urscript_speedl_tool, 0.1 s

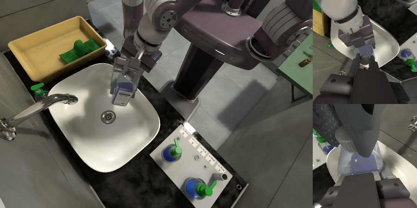R -64 506 270, -14 48 -87, -95 -32 -2, 67. L -31 405 285, -31 95 -9, 84 23 -50, 28. Base. Camera 1476, 11 90 41, 99 -13 0

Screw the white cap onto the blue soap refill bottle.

speedl(in_tool([0.000, 0.000, 0.000, 0.00, 0.00, 0.00]), a=5) # right
rq_move(89) # right
speedl(in_tool([0.000, 0.000, 0.000, -0.02, -0.02, 1.63]), a=5) # left
rq_move(201) # left
set_base([0.000, 0.000, 0.00])
